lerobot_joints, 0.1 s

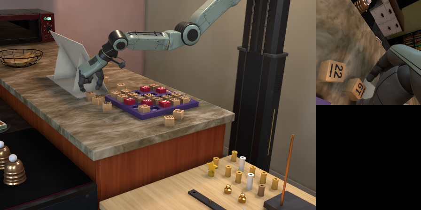R joints 11 43 51 -24 -62 -2, 796 -231 55, -18 -39 -90, 97 -24 -9, 26, tips 20 25 149, 19 88 150, 8 52 89, -13 48 79. Torso joints 805. Base. Camera 1623 1278 585, -59 -73 -33, -78 62 4
{"j1.pos": 11.4, "j2.pos": 43.1, "j3.pos": 50.7, "j4.pos": -24.4, "j5.pos": -62.1, "j6.pos": -1.5, "grip.pos": 23, "thumb_x.pos": 19.5, "thumb_y.pos": 24.6, "thumb_z.pos": 149.0, "index_x.pos": 19.5, "index_y.pos": 87.7, "index_z.pos": 149.7, "middle_x.pos": 7.9, "middle_y.pos": 52.1, "middle_z.pos": 89.3, "ring_x.pos": -13.2, "ring_y.pos": 48.5, "ring_z.pos": 79.4, "t1.pos": 805.1, "forward.pos": 0.0, "left.pos": 0.0, "turn_left.pos": 0.0}

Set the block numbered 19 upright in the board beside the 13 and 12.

{"j1.pos": 11.3, "j2.pos": 43.2, "j3.pos": 50.2, "j4.pos": -24.4, "j5.pos": -61.8, "j6.pos": -1.3, "grip.pos": 23, "thumb_x.pos": 19.5, "thumb_y.pos": 24.6, "thumb_z.pos": 149.0, "index_x.pos": 19.2, "index_y.pos": 87.4, "index_z.pos": 149.7, "middle_x.pos": 7.8, "middle_y.pos": 52.2, "middle_z.pos": 89.6, "ring_x.pos": -13.2, "ring_y.pos": 48.9, "ring_z.pos": 79.0, "t1.pos": 805.1, "forward.pos": 0.1, "left.pos": 0.0, "turn_left.pos": 0.0}
